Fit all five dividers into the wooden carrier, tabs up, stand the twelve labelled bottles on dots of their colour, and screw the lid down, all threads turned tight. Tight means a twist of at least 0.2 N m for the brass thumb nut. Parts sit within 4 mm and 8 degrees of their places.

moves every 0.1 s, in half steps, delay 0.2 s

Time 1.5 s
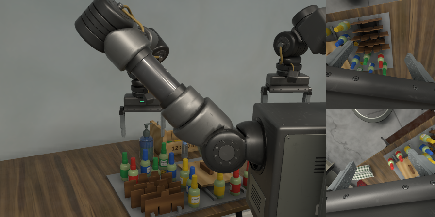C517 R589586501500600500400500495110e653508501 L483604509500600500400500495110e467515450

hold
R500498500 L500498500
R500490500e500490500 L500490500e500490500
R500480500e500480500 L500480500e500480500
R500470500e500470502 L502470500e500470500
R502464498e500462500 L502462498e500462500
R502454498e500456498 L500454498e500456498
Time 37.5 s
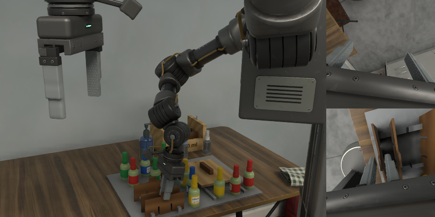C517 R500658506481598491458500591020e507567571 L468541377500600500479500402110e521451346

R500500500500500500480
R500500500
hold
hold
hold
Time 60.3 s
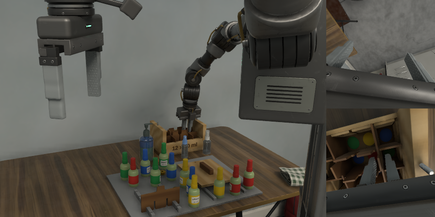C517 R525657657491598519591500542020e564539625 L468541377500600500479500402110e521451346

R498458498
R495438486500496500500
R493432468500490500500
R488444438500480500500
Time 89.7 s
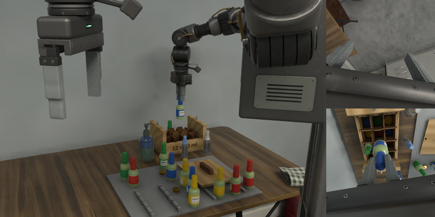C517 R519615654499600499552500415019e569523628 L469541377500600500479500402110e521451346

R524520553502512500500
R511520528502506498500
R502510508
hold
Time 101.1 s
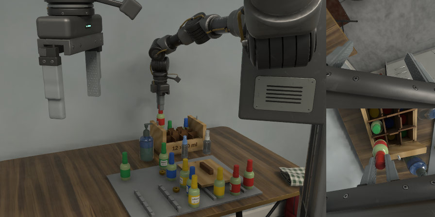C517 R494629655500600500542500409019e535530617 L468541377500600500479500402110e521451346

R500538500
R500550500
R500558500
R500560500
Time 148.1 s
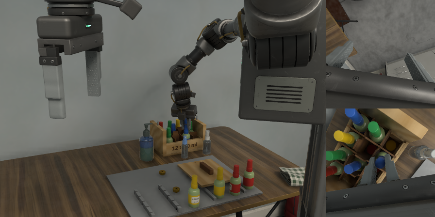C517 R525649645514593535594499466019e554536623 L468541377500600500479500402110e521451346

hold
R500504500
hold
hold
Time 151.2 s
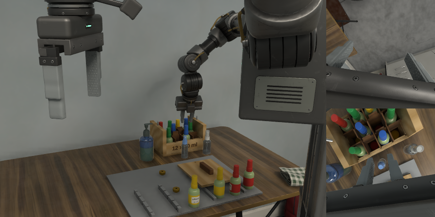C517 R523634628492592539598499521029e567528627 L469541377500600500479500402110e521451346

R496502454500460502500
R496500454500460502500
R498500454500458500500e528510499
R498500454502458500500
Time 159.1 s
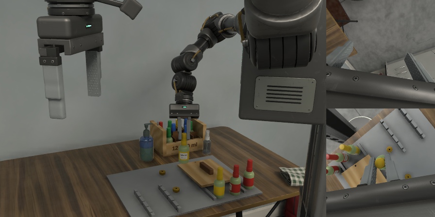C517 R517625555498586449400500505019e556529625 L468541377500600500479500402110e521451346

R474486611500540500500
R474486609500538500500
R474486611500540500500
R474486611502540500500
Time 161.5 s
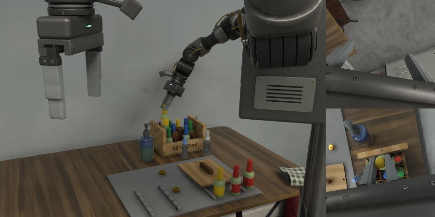C517 R497625644454587479458500591019e572528628 L468541377500600500479500402110e521451346

R502532500
R500536498
R500550498
R500560500
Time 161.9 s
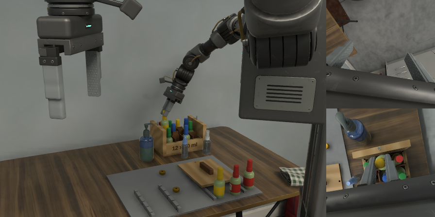C517 R497633644454586479458500591019e569532627 L469541377500600500479500402110e521451346

R502560502
R500552500
R500538500
R500522498
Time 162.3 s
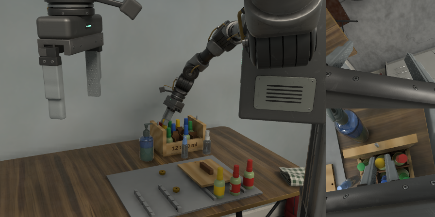C517 R497644644454586479458500591019e564539625 L468541377500600500479500402110e521451346

R502508500
hold
hold
hold
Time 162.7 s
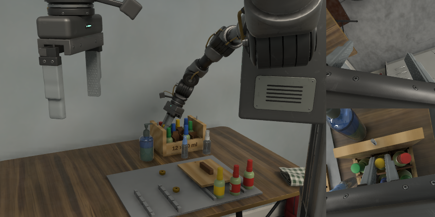C517 R497650644454586479458500591019e562544623 L468541377500600500479500402110e521451346

R500502500500500500510
hold
hold
hold
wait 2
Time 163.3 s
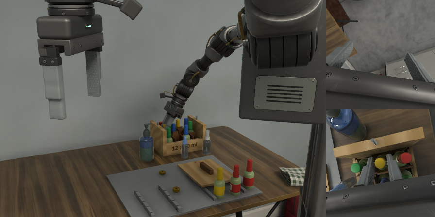C517 R497650644454586479458500591029e562544623 L469541377500600500479500402110e521451346

R500488500
R500470500
R500444498e519448515
R502420494500498500500e531432519
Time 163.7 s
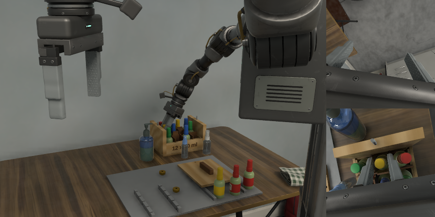C517 R497649644454586479458500591029e562543623 L468541377500600500479500402110e521451346

R503408478500494500500e545432518
R508410452500486498500
R511428426500480496500
R514454405500474496500
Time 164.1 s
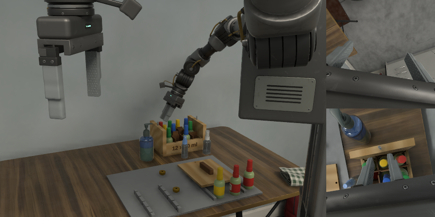C517 R497635643454586479457499590029e568532627 L468541377500600500479500402110e521451346

R516478393500470498500
R516492387502468498500
R516498387502468496500
R516500387500470496500
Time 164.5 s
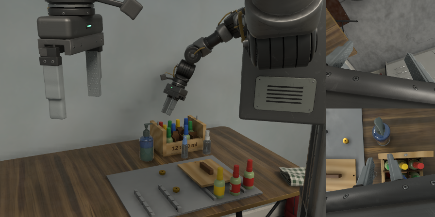C517 R500624625460587472442499582029e577525628 L469541377500600500479500402110e521451347

R516500389500470498500
R518500391502470498500
R518500389502468498500e470498499
R516500393502470498500
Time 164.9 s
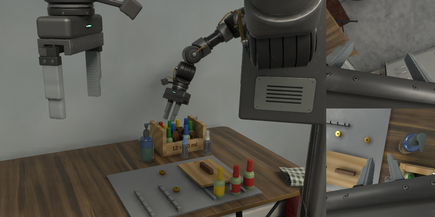C517 R504624602468589466426500567029e576525628 L468541377500600500479500402110e521451347

R512500409502474498500
R511500432500482498500
R508500458500488500500
R505500482
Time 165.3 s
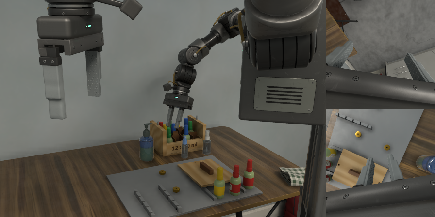C517 R507624580477590462414499551029e569525628 L468541377500600500479500402110e521451347

hold
hold
hold
B500500499
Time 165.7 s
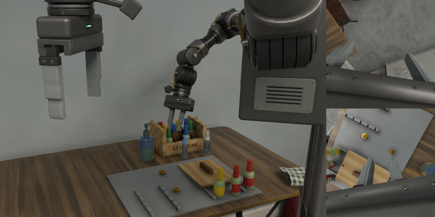C517 R508624575479590461411499546029e567526627 L469541377500600500479500402110e521451347

B500500493
B500500480
B500500464
R502500504 L500498504 B500500451
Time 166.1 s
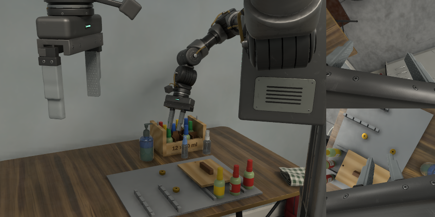C517 R509624575479590461411499546029e568526627 L468541378500600500478500402110e521451347

L498498506 B500500440
B500500433
R502500500 L500500502 B500500428
B500500426
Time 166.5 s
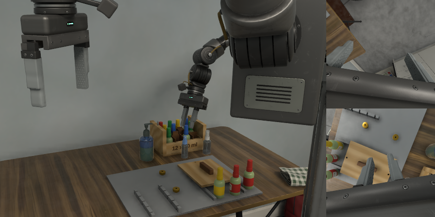C517 R524624584474590464419499558029e590526628 L457541394500600500465500406110e505451356

B500500426
B500500431
B500500439
B500500448
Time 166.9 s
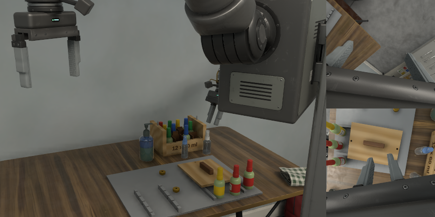C517 R551624594467590471433499574029e625526622 L444541423500600500446500416110e483451376

L500500498 B500500460
L500500496 B500500474
R498498498 B500500489
R496498498 L500500494
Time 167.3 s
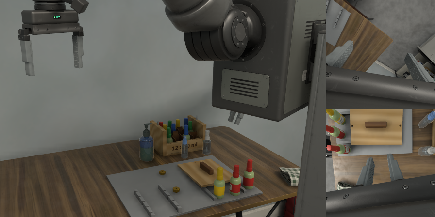C517 R572624597463590476446499584029e649526614 L439541446500600500433500426110e470451393

hold
R498500500
hold
hold
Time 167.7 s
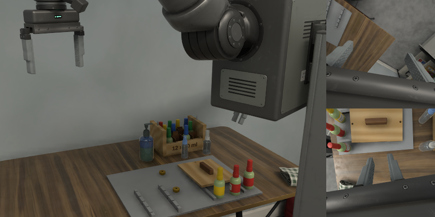C517 R574624597462590477447499585029e652526612 L439541448500600500432500427110e469451395

hold
hold
hold
R493502482502492498500
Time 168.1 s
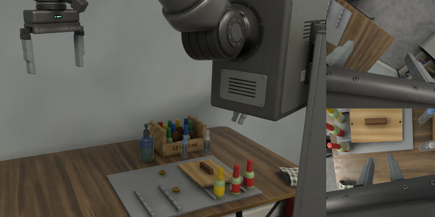C517 R574624597462590477447499585029e651526613 L439541448500600500432500427110e469451394

R487508464502484496500
R478512443504474496500
R473514429504468494500
R471514421506464494500
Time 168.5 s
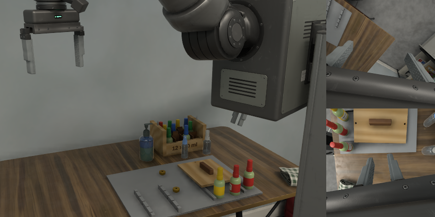C517 R572625593466591475441499581029e648526614 L439541448500600500432500427110e469451394

R469516421506462494500
R469516421506462494500e397516518
R469516419506462494500e386518512
R471516421508464496500e384518505
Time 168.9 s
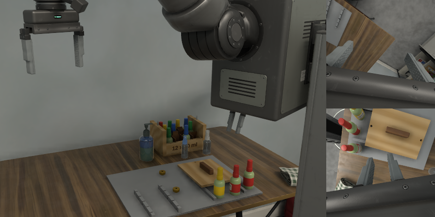C517 R566628577476593472422499563029e633530618 L439541448500600500432500427110e469451394

R471516421508462496500
R471514423508462496500
R469514423508462496500
R469516423508464498500
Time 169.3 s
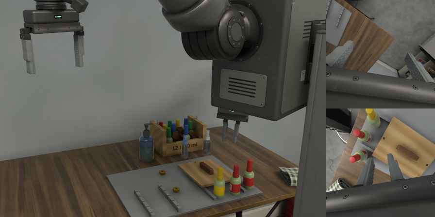C517 R560632560488595472408500539029e608534619 L439541448500600500432500427110e469451395

R467518421508464498500
R469520425508464500500
R469522429508466500500
R478526445506474500500e414522447
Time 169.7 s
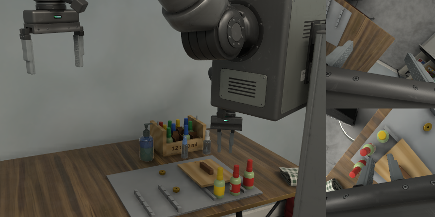C517 R553635544496597475401500514029e583540613 L439541448500600500432500427110e469451395

R487526464504482500500
R495518484
R500508496
R502500500500500500500
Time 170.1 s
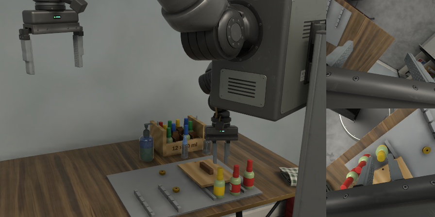C517 R549640534501598479400500497029e564545602 L439541448500600500432500427110e469451395

hold
hold
R498522502
R500544502
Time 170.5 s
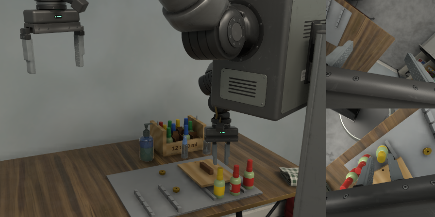C517 R549641534501598479400500496029e563545601 L439541448500600500432500427110e469451394

R502550502
R500540502
R500524502
hold
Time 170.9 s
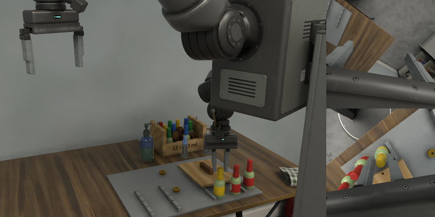C517 R549649534501598479400500496029e565551600 L439541448500600500432500427110e469451394

hold
hold
hold
R500500500500500500486
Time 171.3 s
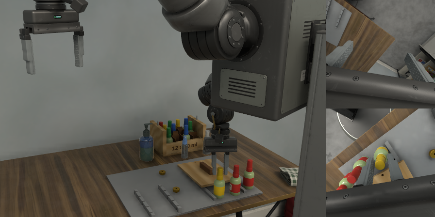C517 R549651534501598479400500496029e566553600 L439541448500600500432500427110e469451394

hold
hold
hold
R500490500
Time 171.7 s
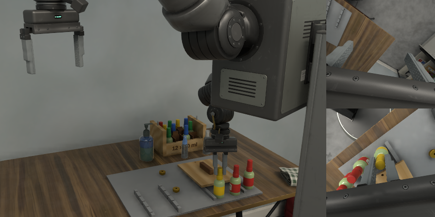C517 R549651534501598479400500496019e566553600 L439541448500600500432500427110e469451394

R500472500500500500494
R500448502
R500428502
R497422520500506500500
R494430550500514500500
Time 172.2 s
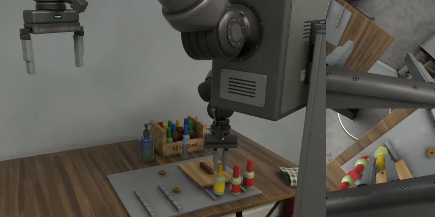C517 R549645534501598479400500496019e565549601 L439541448500600500432500427110e469451394

R491444578500522500500
R490460598500528500500e574440549
R488472609500532500500e582450545
R486478613500534500500e584456539
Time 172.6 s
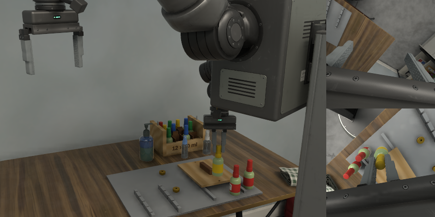C517 R548631543499598480400500505019e570536608 L439541448500600500432500427110e469451394

R484482613500534500500
R484484613502534500500
R484484613502534500500
R484482613500534500500
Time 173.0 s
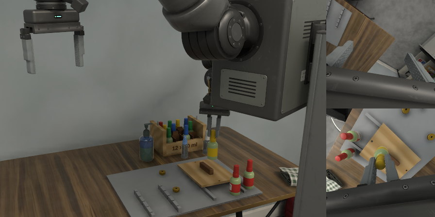C517 R545626566494598480404500529019e587526616 L439540448500600500432500427110e469451394

R486484613500532500500
R486484613502532500500
R486484613502532500500
R486484613502534502500
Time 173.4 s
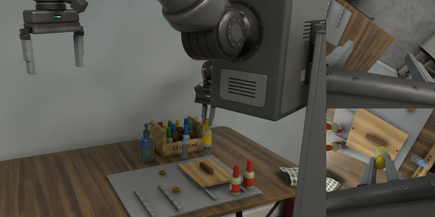C517 R542622589490598482414500551019e598522619 L439541448500600500432500427110e469451394

R484482613500534502500
R484482613500534500500
R486484615502534500500
R486486613502532500500
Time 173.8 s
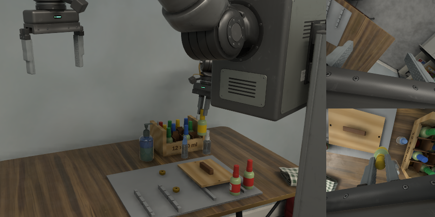C517 R539619612485598485428500570019e603520620 L439541448500600500432500427110e469451394

R486490609502532500500
R486494605502530500500
R491504582502524500500
R494514552502516500500
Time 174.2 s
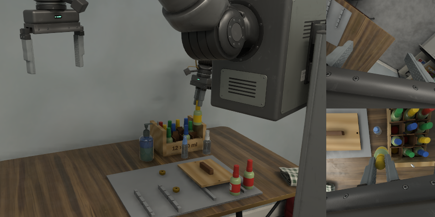C517 R536616636482598489447500585019e598520619 L439541448500600500432500427110e469451394

R497518524
R498512508500502500500
hold
hold
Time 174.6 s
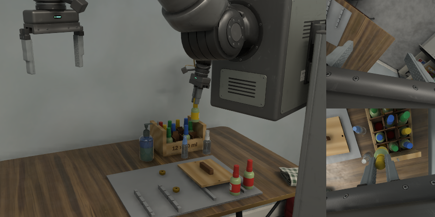C517 R534618648481598492458500591019e592524618 L439541448500600500432500427110e469451394

hold
R502520498
R504540498500500502500
R504550498
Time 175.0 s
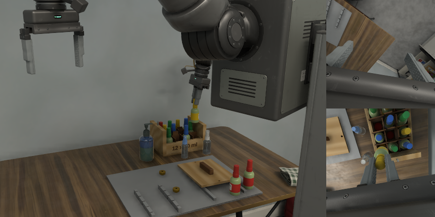C517 R534619649481598492458500591019e591524618 L439541448500600500432500427110e469451394

R502544502
R500538500
R500532498
R498532498
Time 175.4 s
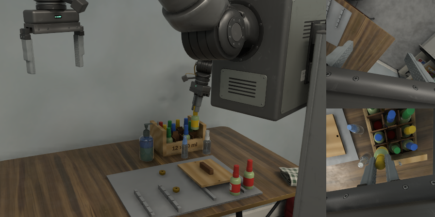C517 R535628649480598491458499591019e590530617 L439541448500600500432500427110e469451394

R500538500
R500550500
R500560500
R502560500
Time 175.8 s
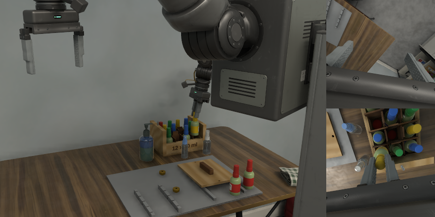C517 R534636648480598491458499591019e587535615 L439541448500600500432500427110e469451394

R500552500
R500536500
R500524500
hold
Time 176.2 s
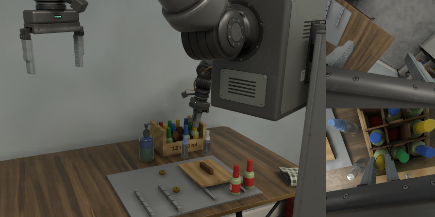C517 R534648648480598491458500591019e582545611 L439541448500600500432500427110e469451394

hold
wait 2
R500500500500500500510
hold
hold
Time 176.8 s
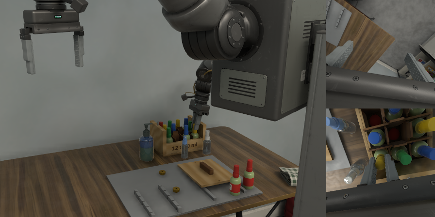C517 R534650648480598492458499591019e581548609 L439541448500600500432500427110e469451394

hold
R502488500
R502466500
R504444494500498500500
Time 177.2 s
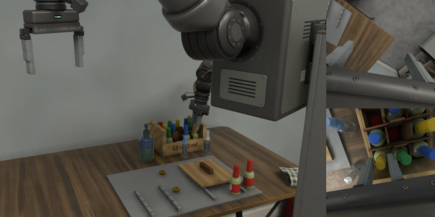C517 R534650648480598492458499591029e580548609 L439541448500600500432500427110e469451394

R509434480498496502500
R520440453498490504500
R535456423496482506500
R544474398494476508500e593464524
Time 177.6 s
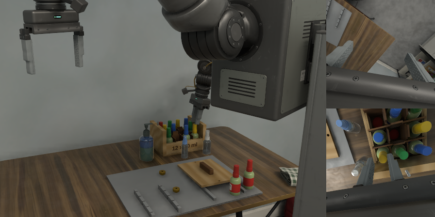C517 R535640647480597491457499590029e588539615 L439541448500600500432500427110e469451395

R548490390492474508500
R548500386492474508500
R548504386492474506500
R550504386492474506500
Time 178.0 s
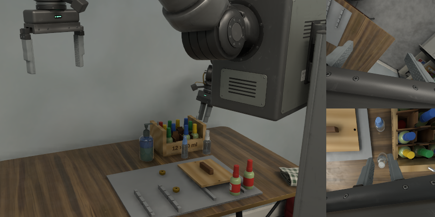C517 R543634628477596486444499583029e607531619 L439541448500600500432500427110e469451394

R550504386492474506500
R550504386490476506500
R550504388490476506500
R550504388490474506500
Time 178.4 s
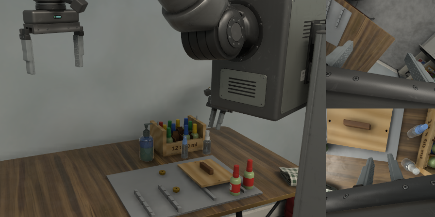C517 R553635605475594477430499571029e620531620 L439541448500600500432500427110e469451394

R550504388490474506500e528510495
R550504388490474506500
R552504388490474504500
R552506388490474504500
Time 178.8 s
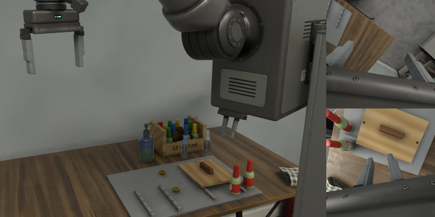C517 R564635582476591467418499558029e628534618 L439541448500600500432500427110e469451394

R550508392490476504500
R542514408492480504500
R529520433494484502500e488530494
R517518461e488518498
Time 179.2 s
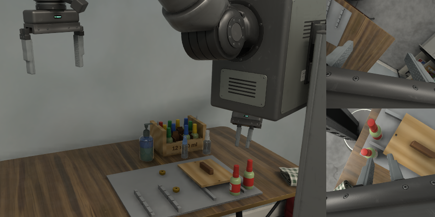C517 R574637559480588457409500542029e631539617 L439541448500600500432500427110e469451394

R507510486498496500500
hold
hold
hold
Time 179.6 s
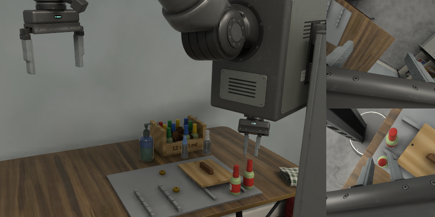C517 R579640550482587454406500535029e629544616 L439541448500600500432500427110e469451394

R500522500
R498544500
R498552500
R498542502
